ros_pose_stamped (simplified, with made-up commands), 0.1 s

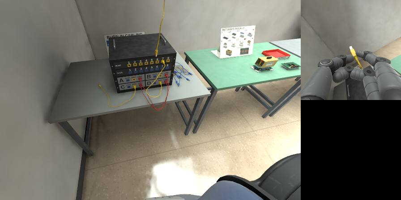R 889 -301 1760, 98 -13 -16, -19 -83 -53, 0, tips 0 -2 170, 15 23 178, -15 -24 120. Base. Head -14 46. Camera 133 -26 1573, 67 -16 -72, -24 -97 0
pose: {position: {x: 0.8885, y: -0.3011, z: 1.7603}, orientation: {x: -0.717, y: 0.259, z: -0.631, w: 0.141}}
gripper: {position: 0.0000}
thumb: {thumb_x: 0.0000, thumb_y: -0.0021, thumb_z: 0.1701}
index: {index_x: 0.0152, index_y: 0.0228, index_z: 0.1785}
middle: {middle_x: -0.0152, middle_y: -0.0244, middle_z: 0.1196}
base: {forward: 0.0000, left: 0.0000, turn_left: 0.000}
head: {pan: -0.239, tilt: 0.806}

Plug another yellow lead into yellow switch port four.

pose: {position: {x: 0.8878, y: -0.3003, z: 1.7593}, orientation: {x: -0.719, y: 0.263, z: -0.627, w: 0.147}}
thumb: {thumb_x: 0.0000, thumb_y: 0.0126, thumb_z: 0.1605}
index: {index_x: 0.0152, index_y: 0.0015, index_z: 0.1700}
middle: {middle_x: -0.0152, middle_y: -0.0252, middle_z: 0.1187}
head: {pan: -0.238, tilt: 0.806}
